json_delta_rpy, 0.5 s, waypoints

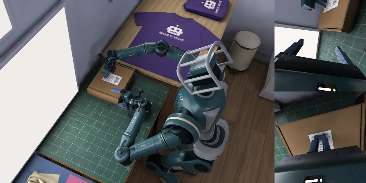R 660 -83 80, 22 1 -97, 7 -100 1, 13. L 478 98 165, 89 -13 -44, -43 6 -90, 107. Base. Camera -16 1007 1579, 23 -56 -79, -89 -45 6

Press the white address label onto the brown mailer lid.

{"right": {"position": {"x": 0.1, "y": 0.0, "z": -2.8}, "rotation": {"roll": -0.1, "pitch": 0.1, "yaw": 0.0}}, "left": {"position": {"x": -1.4, "y": 33.2, "z": 2.9}, "rotation": {"roll": -0.1, "pitch": -0.9, "yaw": -1.4}, "grip": 1.00}}
